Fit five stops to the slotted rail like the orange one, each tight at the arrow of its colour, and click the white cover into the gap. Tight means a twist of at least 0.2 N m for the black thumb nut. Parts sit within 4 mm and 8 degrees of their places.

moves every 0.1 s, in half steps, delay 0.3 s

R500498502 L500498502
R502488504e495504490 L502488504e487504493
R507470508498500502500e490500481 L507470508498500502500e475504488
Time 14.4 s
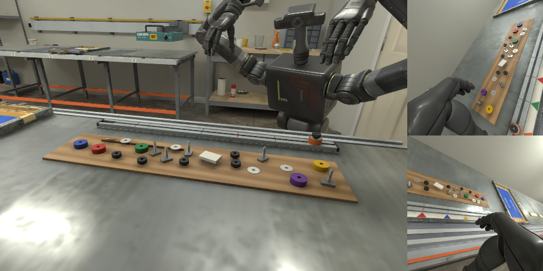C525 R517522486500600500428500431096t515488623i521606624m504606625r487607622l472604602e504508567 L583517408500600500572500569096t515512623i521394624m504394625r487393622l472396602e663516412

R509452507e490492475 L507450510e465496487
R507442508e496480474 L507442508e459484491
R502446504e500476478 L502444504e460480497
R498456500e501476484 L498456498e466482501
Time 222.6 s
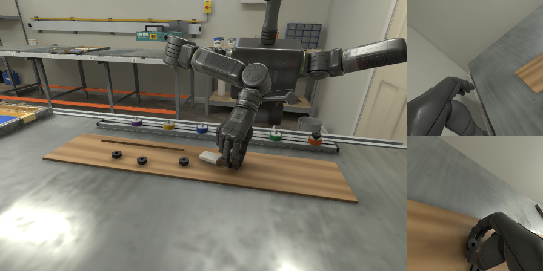C525 R523581383500600500441500419021t515527625i524562626m506563626r490540566l479539559e479520456 L640501396499600500520500598096t515512623i521394624m504394625r487393622l472396602e682509459

Rt501513497i499497499m500495498r500500497l500500497
Rt501509498m500496499r500500497
Rt501509498i499495499m500495498r500500497l501500497
R498484502r500500497
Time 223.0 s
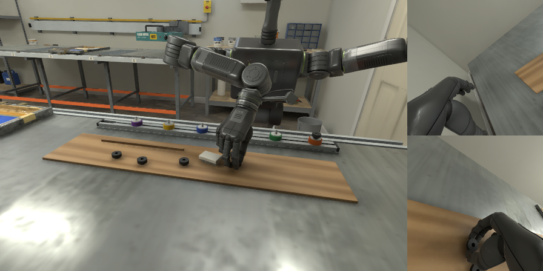C525 R523581383500600500441500419019t515528625i524562626m506563625r490540564l479539558e479520456 L640501396499600500520500598096t515512623i521394624m504394625r487393622l472396602e682509459

R498460502t500510498r500500497l501501498
R498434504500498500500r500500497l500500498
R500418506500496500500l500500498
R509426513500488500500t501511497r500501497l500500498
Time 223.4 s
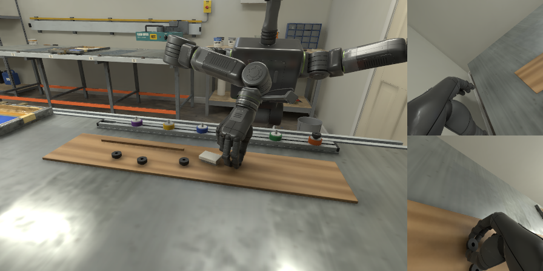C525 R523578383500600500441500419019t515528625i524562626m507563625r490540561l479539555e479519457 L640502396499600500520500598096t515512623i521394624m504394625r487393622l472396602e682510459

R520450523500476500500m499494498l500501498
R526474530500466500500
R531488534500462498500i499494498r499501499l500501499
R533496536500460498500l500501499
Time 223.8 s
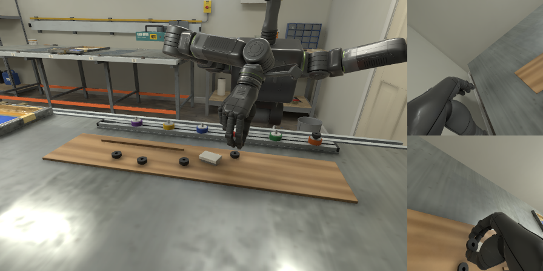C525 R525564385500600500448500414019t515528625i524562626m506563625r491541558l479540552e477512459 L640501396499600500520500598096t515512623i521394624m504394625r487393622l472396602e682509459

R533498536500460500500t500511497r499501499
R531498536500460500500r500501499l500501499
R531498536500462500500t500512497r500502499l500501500
R531498536500462498500
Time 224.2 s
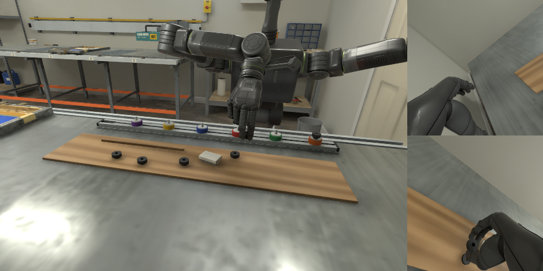C525 R531563392500600500474500404019t515528624i523561626m506562625r490542557l478541551e472512462 L640501396499600500520500598096t515512623i521394624m504394625r487393622l472396602e682509459

R531498536500460498500
R531498534500460500500e485502509
R531498534500462500500e488502507
R533498536500462500500e492502505
